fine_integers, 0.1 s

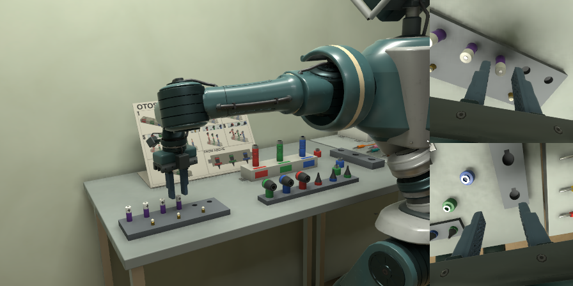R 389 -250 956, 0 0 -100, 1 -100 0, 46. L 356 461 865, 1 -1 -100, 21 -98 1, 30. Base. Camera -587 796 1248, 87 -42 -24, -44 -89 -5
38869,-25014,95590,31389,87,-33,4550,35637,46058,86453,31175,3294,79,2972,0,0,0

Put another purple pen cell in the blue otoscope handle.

38875,-25008,95563,31390,83,-33,4550,35611,46076,85890,31175,3296,95,2972,5,-3,-1
